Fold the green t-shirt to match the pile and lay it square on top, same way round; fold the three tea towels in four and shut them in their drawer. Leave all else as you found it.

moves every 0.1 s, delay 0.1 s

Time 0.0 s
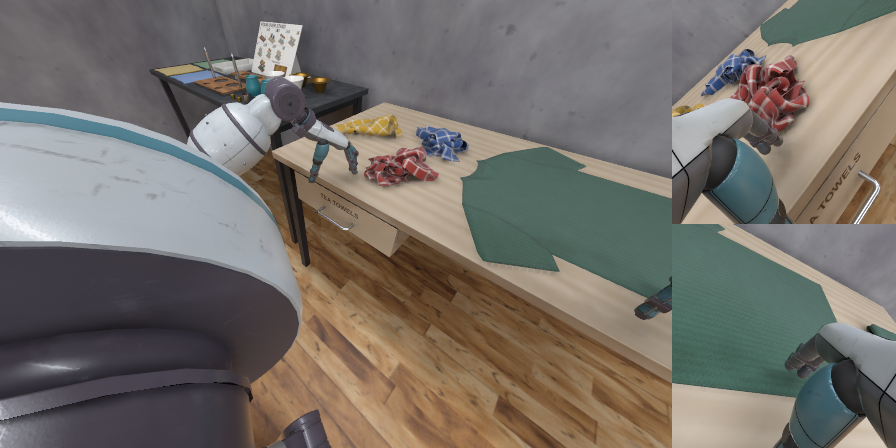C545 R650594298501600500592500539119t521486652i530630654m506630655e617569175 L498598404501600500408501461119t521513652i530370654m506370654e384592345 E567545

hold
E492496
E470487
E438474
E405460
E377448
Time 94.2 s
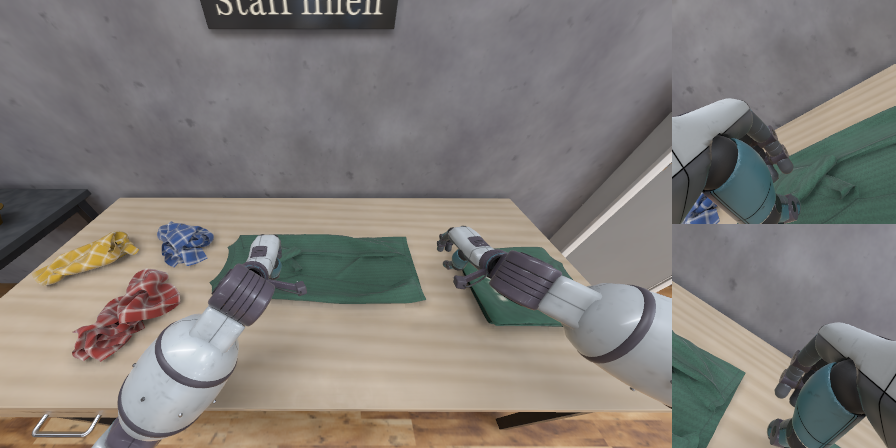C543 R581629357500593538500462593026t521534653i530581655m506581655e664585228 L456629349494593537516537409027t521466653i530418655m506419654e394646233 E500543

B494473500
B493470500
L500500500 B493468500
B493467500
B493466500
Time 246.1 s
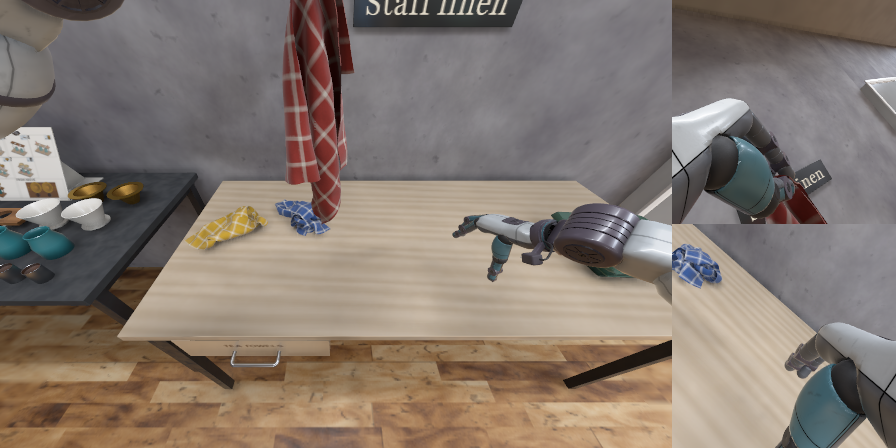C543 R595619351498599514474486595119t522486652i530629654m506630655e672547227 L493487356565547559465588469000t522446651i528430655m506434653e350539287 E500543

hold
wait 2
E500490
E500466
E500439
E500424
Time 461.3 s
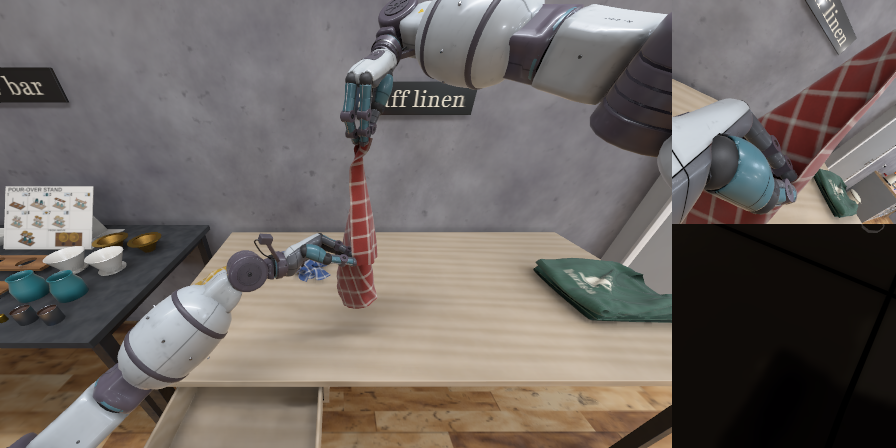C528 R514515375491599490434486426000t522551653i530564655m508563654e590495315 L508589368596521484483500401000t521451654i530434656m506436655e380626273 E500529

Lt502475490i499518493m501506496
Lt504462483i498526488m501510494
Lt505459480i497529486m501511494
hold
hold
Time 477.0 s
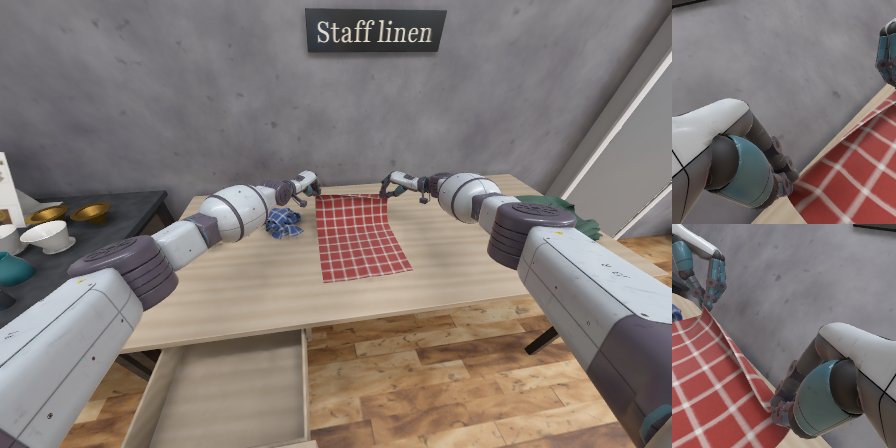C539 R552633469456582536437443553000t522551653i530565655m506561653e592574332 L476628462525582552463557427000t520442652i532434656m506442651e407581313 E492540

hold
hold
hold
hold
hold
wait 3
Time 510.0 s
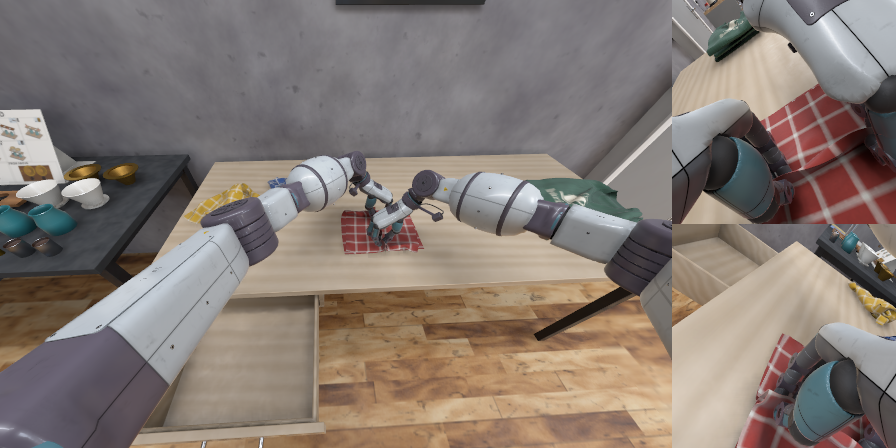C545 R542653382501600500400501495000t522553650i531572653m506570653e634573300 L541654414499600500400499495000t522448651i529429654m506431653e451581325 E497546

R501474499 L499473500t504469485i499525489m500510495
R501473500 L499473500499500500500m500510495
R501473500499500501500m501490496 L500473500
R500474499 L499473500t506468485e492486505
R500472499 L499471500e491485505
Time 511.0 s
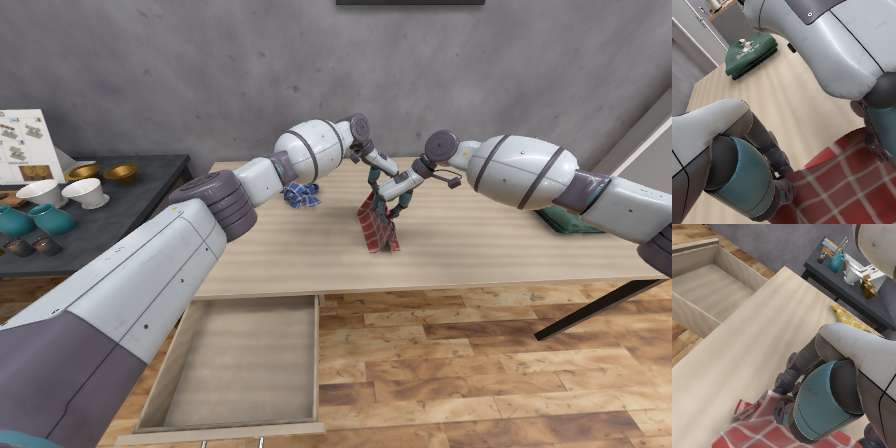C545 R542622381500600500400500494000t522554650i533571654m507570653e639561300 L540623413499600500400499495000t523448651i530429655m506432653e442568330 E497546

R496479494t504529485m500490495 L497479495e490492501
R493483491m500489495 L494483491t502468484i496526488e485495500
R489485486i493479491 L489485486i491523490e476497498
R486486482 L485486483e471499497
R484490479t506530485i496478490 L483490481i496526488e470501496
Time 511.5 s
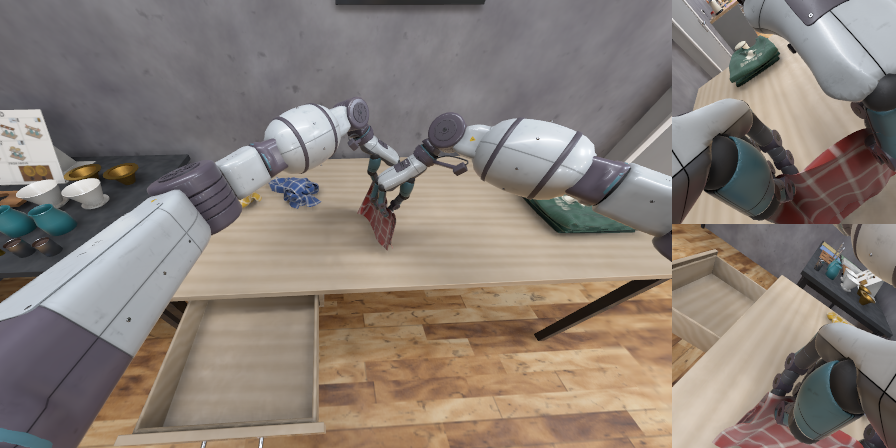C545 R538612376500600500400500494000t519554650i529570654m506570653e640557299 L536612408499600500400499495000t523447651i533430655m506434652e432565330 E497546

R485493481i502476489 L485493482m501510496e473502495
R489495486 L488496486t504468485e480501496
R493498491 L492499491e487501497
Lt504468484
R499501499 Lt504468484i497528487
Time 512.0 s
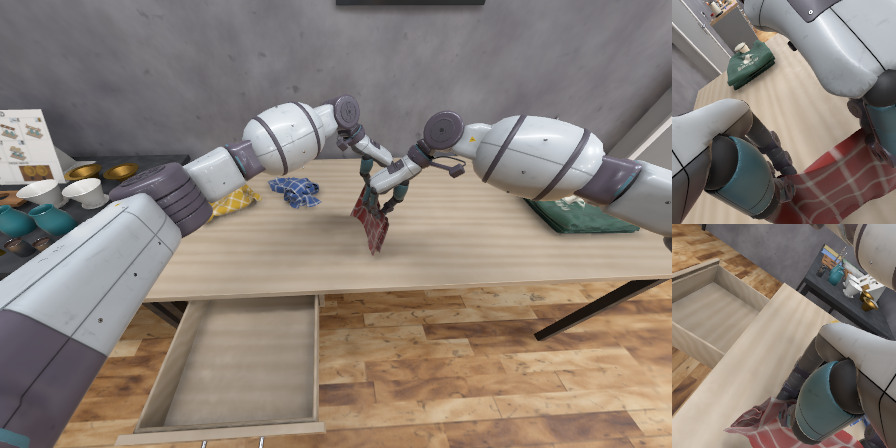C545 R532609369500600500400500494000t516554650i525570654m506571654e641556299 L530609401499600500400499495000t522447651i531429655m505434653e422566328 E497546

Lm501511495
hold
hold
R500500500
hold
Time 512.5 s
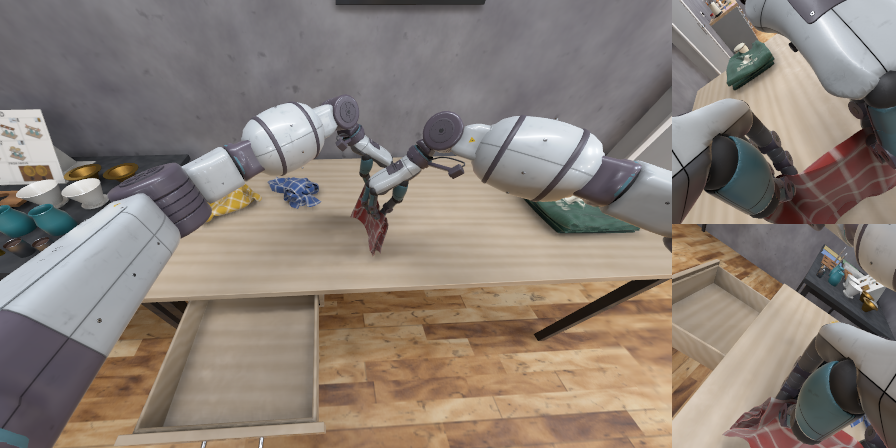C545 R532609369500600500400500494000t516554650i525570654m506571654e641556298 L530609401499600500400499495000t522447651i532430655m504434653e422566328 E497546

L500500500
hold
hold
hold
R495499494 L495500495
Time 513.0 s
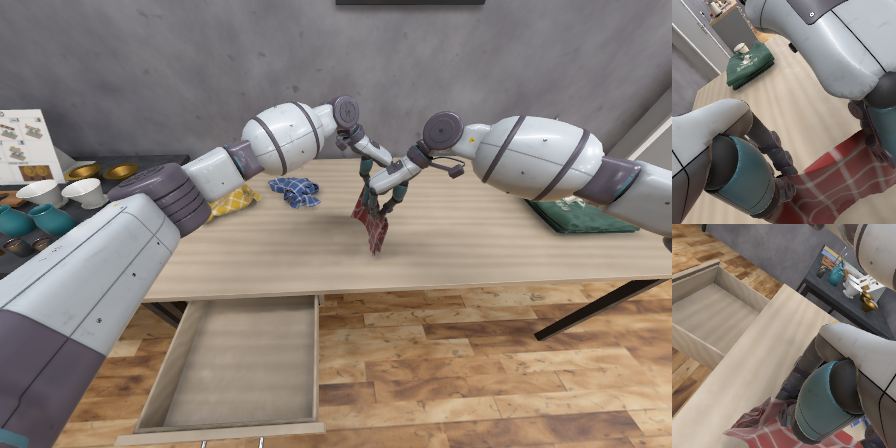C545 R532609369500600500400500494000t516554650i525570654m506571654e641556298 L530609401499600500400499495000t522447651i532430655m504434653e422566328 E497546

R489499488 L489499488
R483499481 L483499481500500499500
R479498477 L479498477
R476498473 L475499473
R474498472 L474498471e463501486
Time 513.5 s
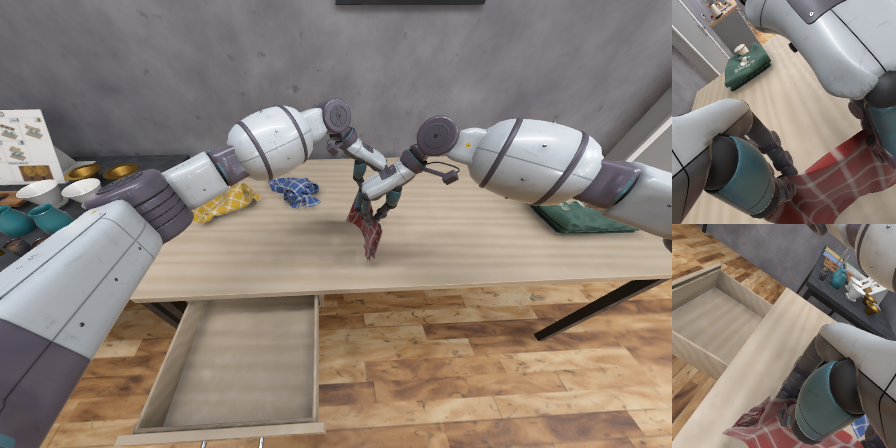C545 R524609360500600500400500494000t516554650i525570654m506571654e641556299 L522609392500600501400500495000t522447651i532430655m504434653e408568323 E497546

R473499471 L473499471
R473499471e495497506 L473498471
R473500471 L473500471
R473499472 L473500472
R473499472 L472500472
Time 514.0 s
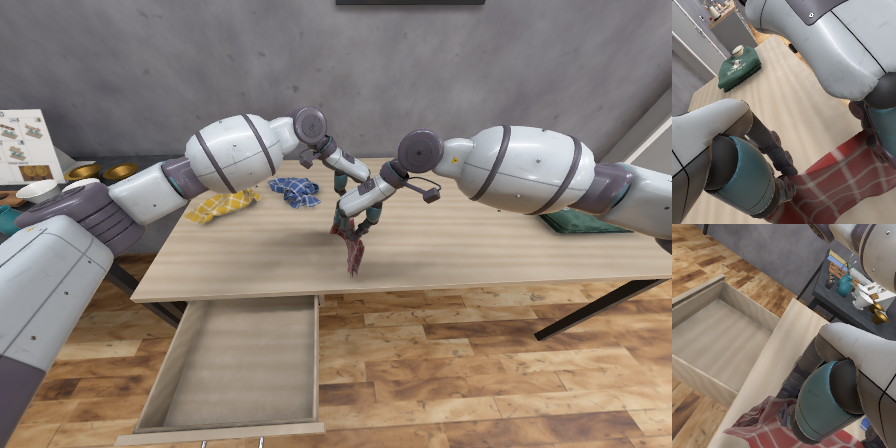C545 R510608344500600500400500494000t516554650i525570654m506571654e637556302 L508608377500600501400500495000t522447651i532430655m504434653e389569314 E497546

R473499472 L472500472e468499480
R473500473 L472500472e469498479
R472500473 L472500472e470499477
R472500472 L472500473e470500476
R473499474 L473501475e472499477
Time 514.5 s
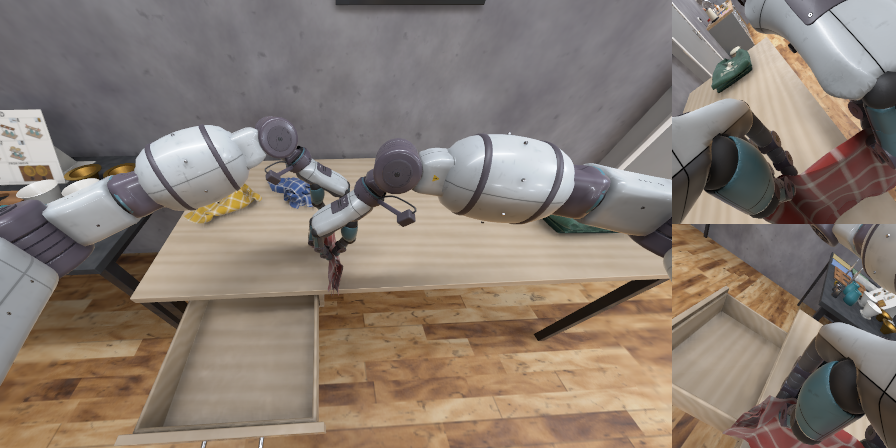C545 R495608330500600500400500495000t516554650i525570654m506571654e630557309 L493608362500600501400500495000t522447651i532430655m504434653e372569302 E497546

R481500482 L481501482
R490500490 L489500490
R494501493 L494500493
R493501492500499500500e491530500 L495501494499500500500
R492501492e486557495 L494500494
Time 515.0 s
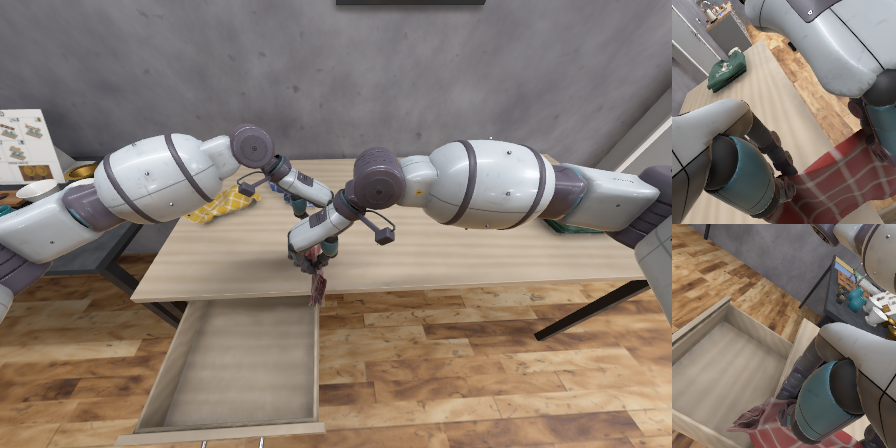C545 R487608322500600500400500494000t516554650i525570654m506571654e624562312 L485608354500600500400500495000t522447651i532430655m504434653e365569295 E497546

R494502494500500500500e484566490 L493501494
R494501494e481560490 L493500494
R494500494e478554490 L493500494
R492501492e472557489 L492501492
R487502488e459566485 L487501487
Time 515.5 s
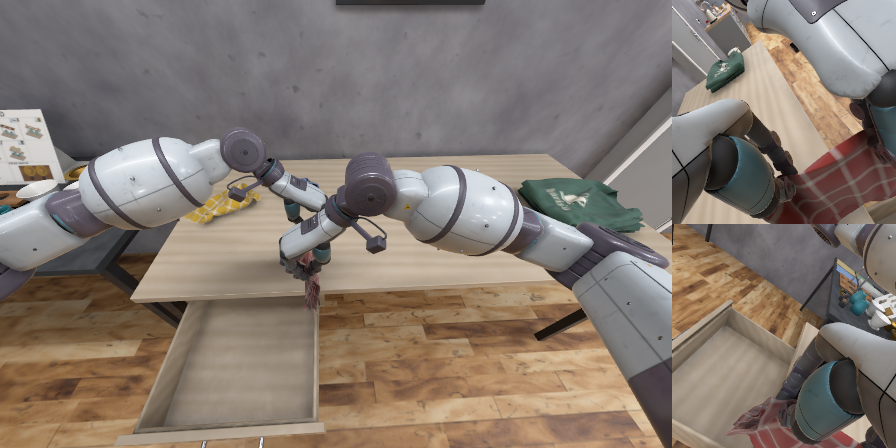C545 R483608318499600500400499494000t516554650i525570654m506571654e614594307 L481609351500600500400500495000t522447651i532430655m504434653e361568292 E497546

R483503483t510531485e448570482 L482503483
R479502480e442564480 L479502481
R475504476e435560477 L475504476
R472505473e432553474 L472504473
R470505471e435544474 L471506472
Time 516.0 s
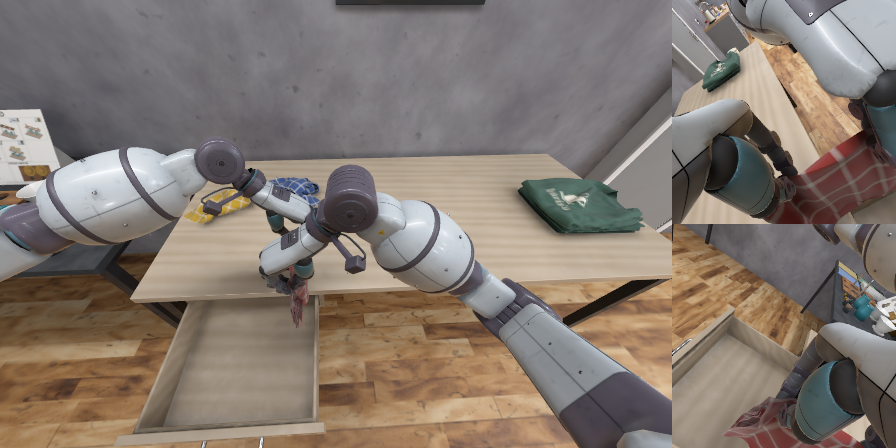C545 R473610308499600499400499494000t516554650i525570654m506571654e583627294 L470610340500600500400500495000t522447651i532430655m504434653e350567278 E497546

R470505472e441534476 L470506473
R470507473e448527477 L470507474
R470507474e454521478 L471507475
R469508475e459516478 L471508476
R469508477e463514479 L470508477
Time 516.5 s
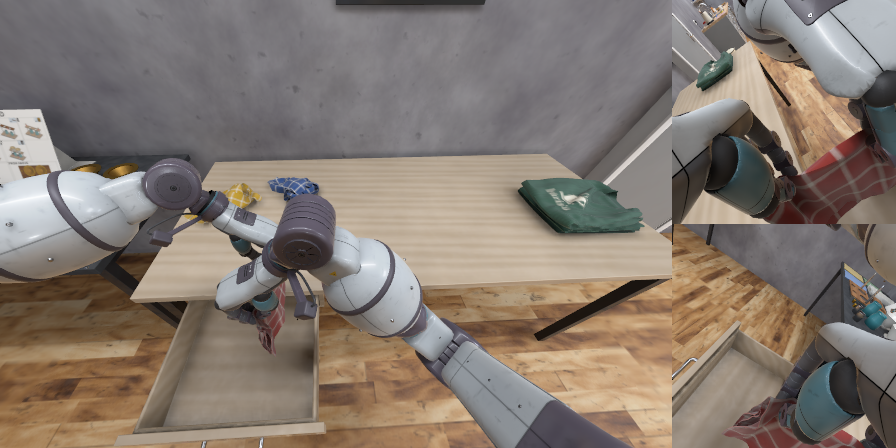C545 R457614294500600500400500494000t516554650i525570654m506571654e557641282 L455614326500600500400500495000t522447651i532430655m504434653e338562258 E497546

R470508478e467511481 L470508479
R470509480e471509483 L470509481
R470509483e475507485 L469509482
R469510484500500501500e478506485 L469510484
R468511485500500502500 L468512486499500501500
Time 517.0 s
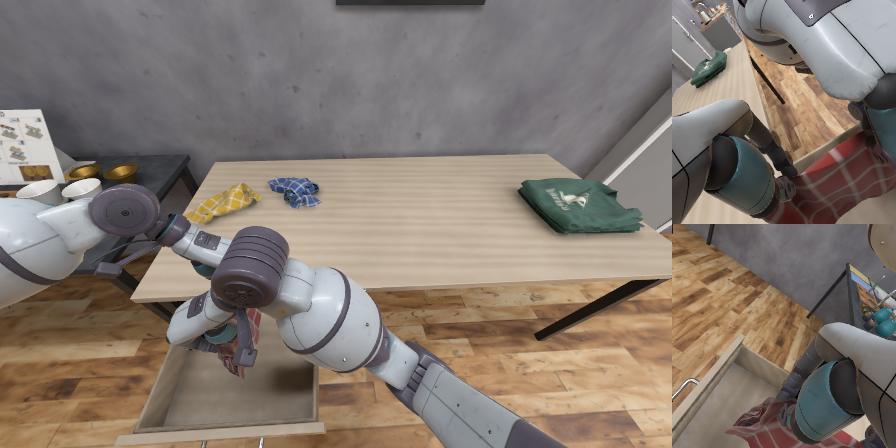C545 R440619283500600500400500494000t516554650i525570654m506571654e541646273 L438619316500600500400500495000t522447651i532430655m504434653e331555238 E497546

R466514486 L466514487499500502500
R465516488500500502500 L465516489
R465518490501500503500 L464518490500500502500
R465519491e490502493 L465520491
R467521492500500503500e492501496 L467521493500500502500
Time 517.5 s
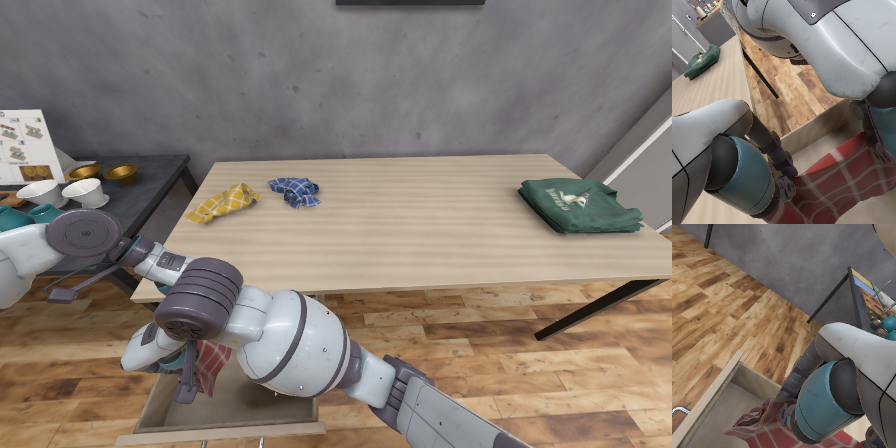C545 R421627277498600500400498494000t516554650i525570654m506571654e532647268 L419627309498600500400498495000t522447651i532430655m504434653e328548224 E497546

R469523494e495501497 L469522494
R472525496500500503500e498501497 L472524496499500502500
R475526497500500504500e502501498 L474526497500500503500
R478529498500500504500e506502499 L478528497500500504500
R482528499500501504500e508501500 L481527498500500504500
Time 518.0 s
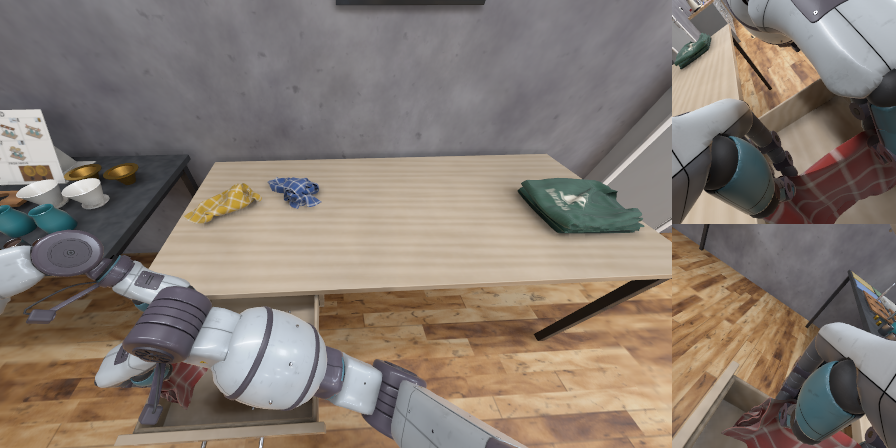C545 R406640274494600500400494494000t516554650i525570654m506571654e530647267 L404640306494600500400494495000t522447651i532430655m504434653e328546219 E497546

R486525500500501504500e509501501 L485525500500500503500
R491520500e508501501 L490519500500500502500
R495514501499500502500e506501501 L494513500
R498507501 L497506500
hold
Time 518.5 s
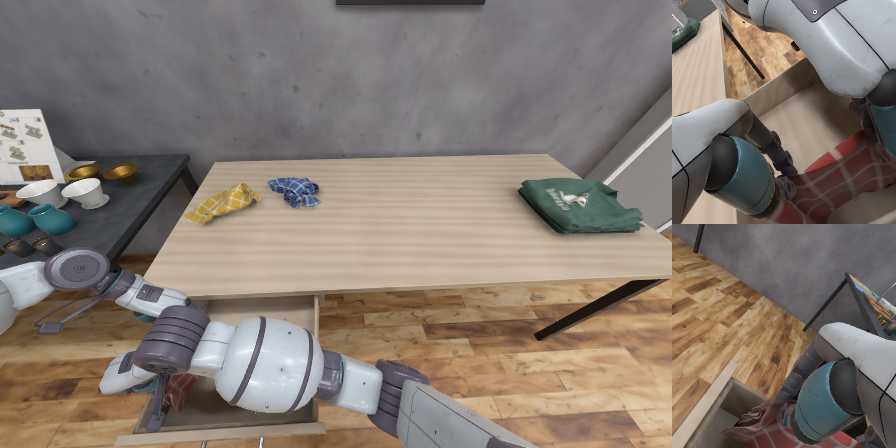C545 R399651274490600499401490495000t516554650i525570654m506571654e533647267 L397651306491600499401491495000t522447651i532430655m504434653e328548220 E497546

hold
hold
R500500500 E504502
E524510
E555522
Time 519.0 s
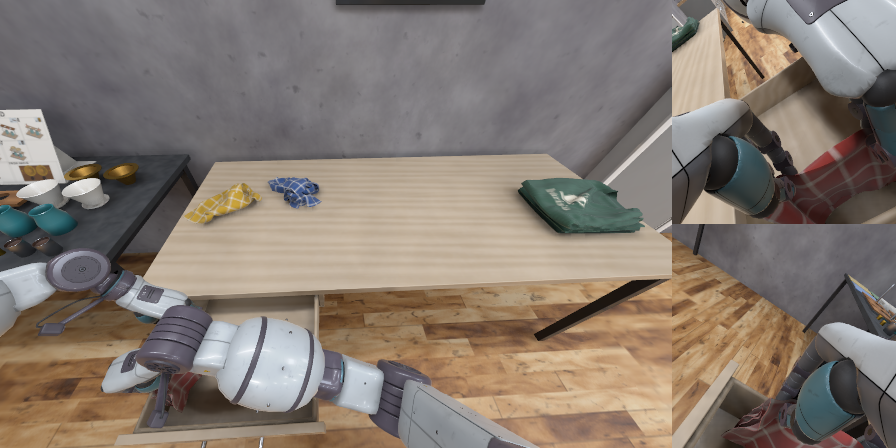C546 R400651275490599499401490496000t516554650i525570654m506571654e533647267 L398651307490600499401490496000t522447651i532430655m504434653e328548222 E498546

E584534
E597539
E588536
E560524
hold
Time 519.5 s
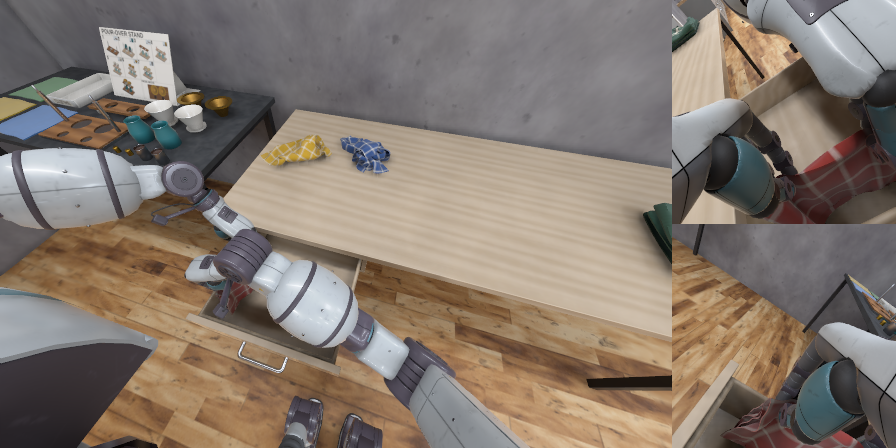C555 R427647314490599503408490537000t516554650i525570654m506571654e546644252 L438648344491600503407490536000t522447651i532430655m504434653e339545295 E522556

hold
hold
hold
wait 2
R501504500501500500500 L501504500501500501500
R502509499501500501500e508501497 L502509499
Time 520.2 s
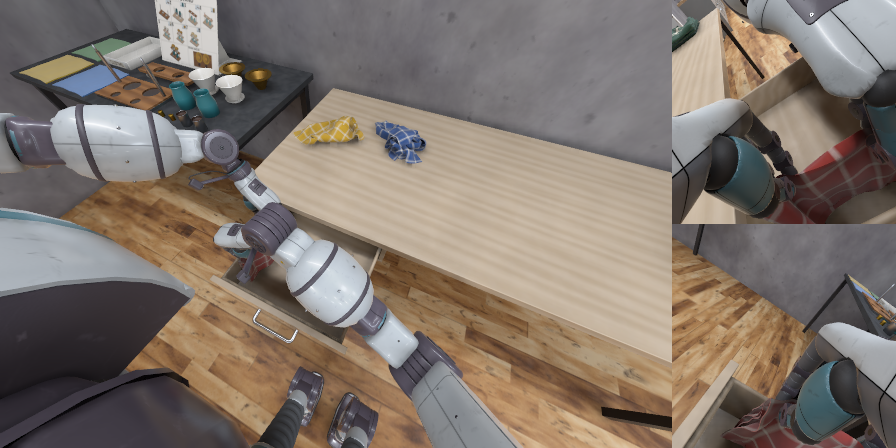C557 R433647319490599504410489543000t516554650i525570654m506571654e547644249 L446647349491600504410490543000t522447651i532430655m504434653e344544307 E526557

R504514498501500502500e514501496 L504513497501500502500
R506515498501500502500e513503491 L507515497501500503500
R509515497501500502500e507508480 L510514495502501503500
R512513495501500503500e507509477 L512512494502500502500
R515510492502500503500 L515510492501500502500
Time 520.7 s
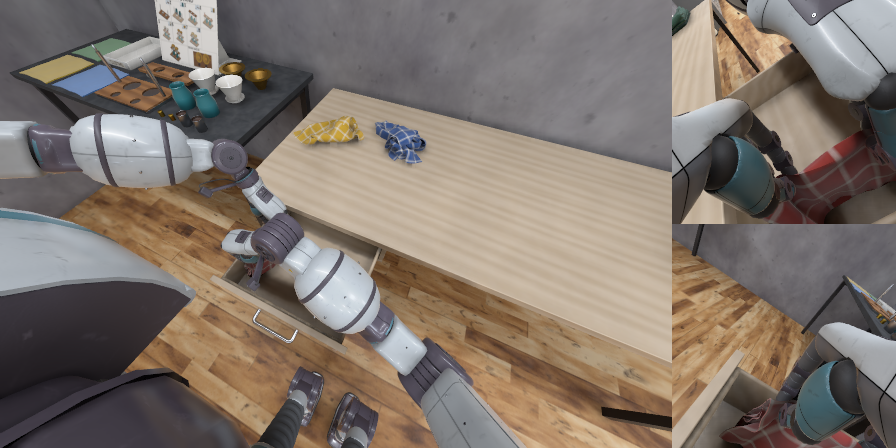C557 R436654318487599506411486543000t516554650i525570654m506571654e553646242 L450654347487599507411485543000t522447651i532430655m504434653e347549310 E526557

R518509491502500502500 L518509491501500503500
R519508491501500502500 L520508491502500503500
R519508492501500503500 L519507491502500502500
R519508491501500503500e522502483 L518507490501500502500
R519507491501500502500e523500484 L518507491501500503500
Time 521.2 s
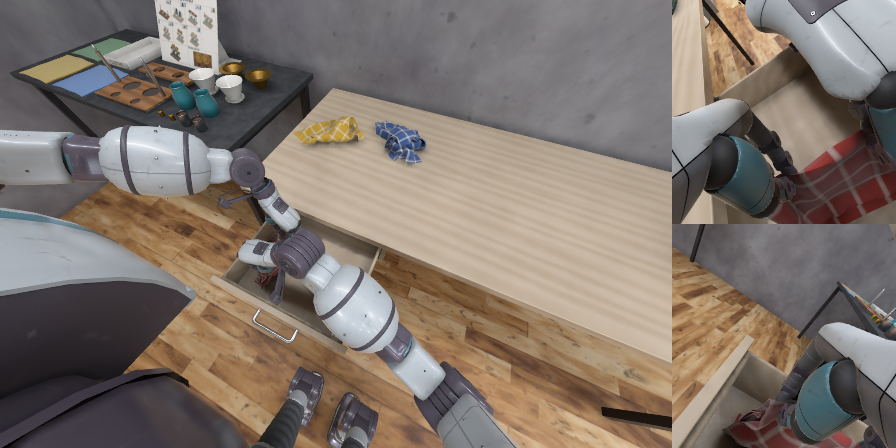C557 R445659314482598509412480542000t516554650i525570654m506571654e563649231 L459659342482598509412480542000t522447651i532430655m504434653e352557315 E526557

R518507491501500502500e521500483 L518507492501500503500
R517508492501500503500 L518508492502500502500
R517511492501500503500 L517510491502500502500e513512511
R517511492501500502500e510503474 L517510491501501502500
R517511492501500502500e501506467 L516511492501500503500
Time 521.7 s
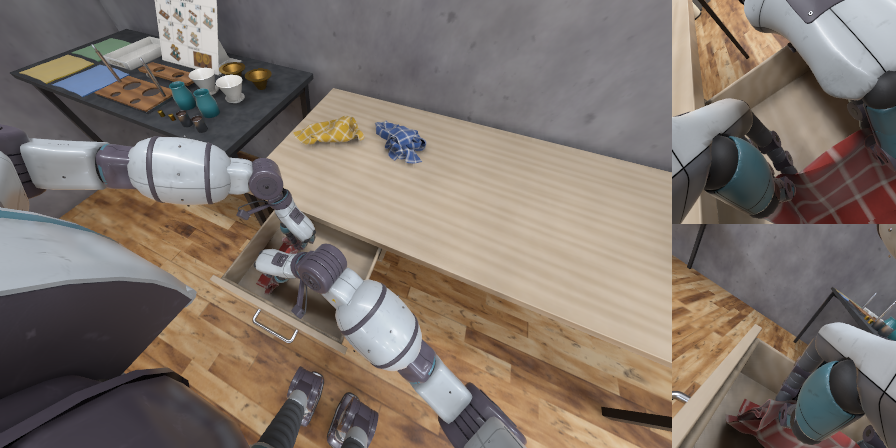C557 R454663309478597511413475542000t516554650i525570654m506571654e572649221 L468664338477597511413475542000t522447651i532430655m504434653e359564321 E526557

R516512492501500503500e498506466 L516512492502500503500
R516513492501500503500e505503472 L516513492
R516513493502500502500e512499479 L515513493501500502500
R515514493502500502500e516497483 L515514493501500503500
R515515493501500502500 L515514493502500503500
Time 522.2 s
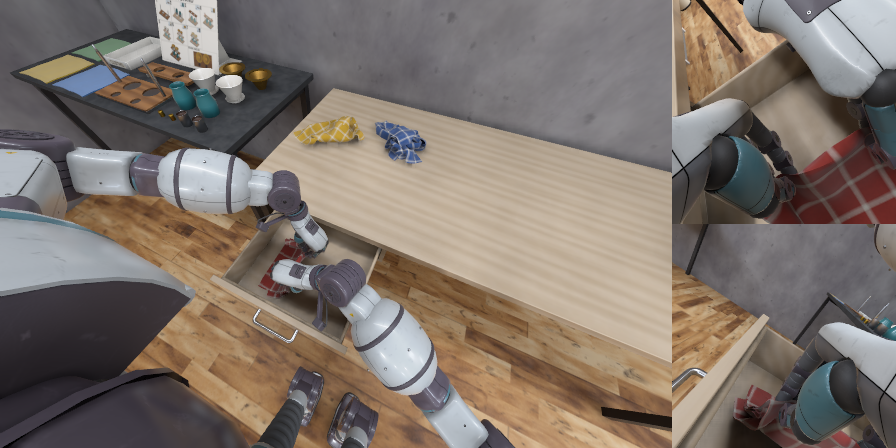C557 R463670305473595514414470541000t516554650i526570654m506571654e576650207 L477670334473595513414470541000t522447651i532430655m504434653e367572326 E526557

R514515493501500503500 L514514493502500502500
R514514494501500503500 L514514493502500502500
R514515494501500503500 L514515493501500503500
R514515494501500503500 L514515493501500503500
R515516493501500502500e517493488 L514515493501500502500
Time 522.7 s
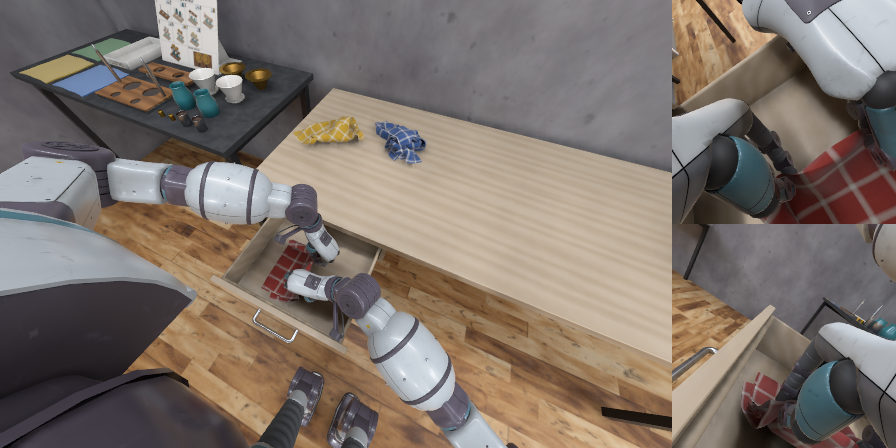C557 R470678302468594515415465540000t516554650i526570654m506571654e584648199 L484678331468593515416464540000t522447651i532430655m504434653e376582330 E526557

R514515493501500502500e517493490 L514514493501501501500
R512513494e514494491 L512513494501501501500
R511512494501500501500e511495492 L510512494501500502500
R508508496501500501500e509496494 L508508496
R506507497500500501500 L506506497501500500500
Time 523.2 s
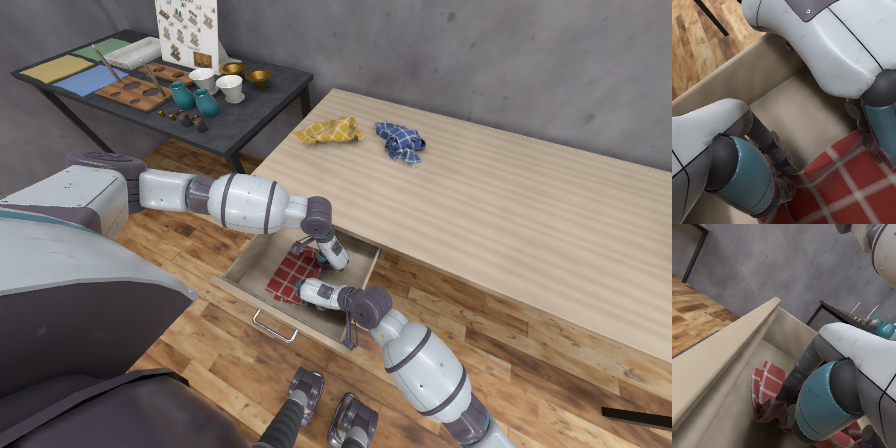C557 R477685298466592517416462539000t516554650i526570654m506571654e591645194 L491685327465592517417461540000t522447651i532430655m504434653e384588332 E526557

R503503499 L503503499501500500500
hold
hold
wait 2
E494506
E488512
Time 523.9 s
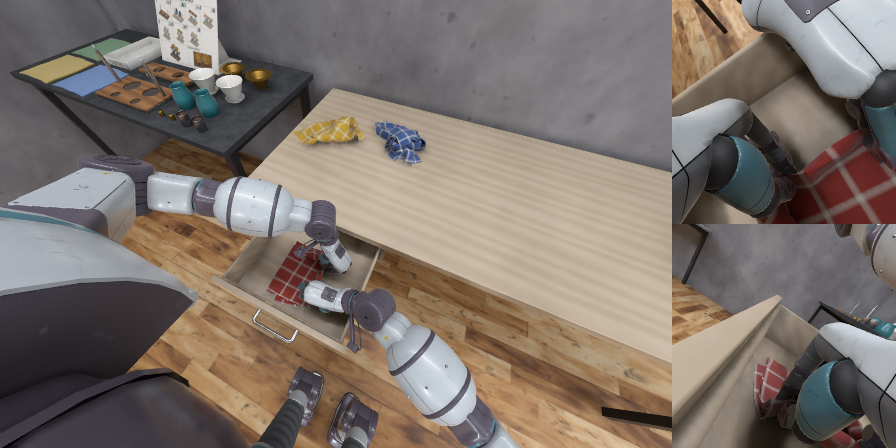C557 R478686298465592517417461539000t516554650i526570654m506571654e592644194 L492686327464592517417460540000t522447651i532430655m504434653e384589332 E526557

E487513
hold
hold
hold
hold
